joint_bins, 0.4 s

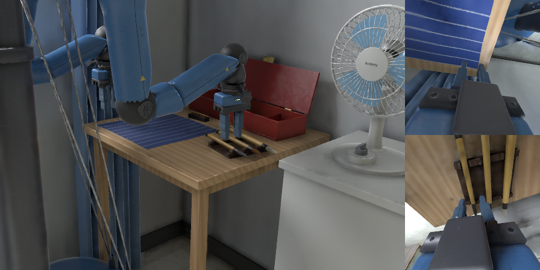R joints 5 -1 115 0 -112 -83, 418 -247 823, 3 -1 -100, 98 -21 3, 34. L joints -9 -22 136 0 -114 -82, 279 185 837, 0 0 -100, -100 2 0, 26. Torso joints 651. Base. Camera -483 -1065 1226, 66 68 -32, 73 -68 3

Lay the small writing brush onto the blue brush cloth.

126 126 111 128 142 129 91 128 128 128 128 128 128 71 128 128 128 128
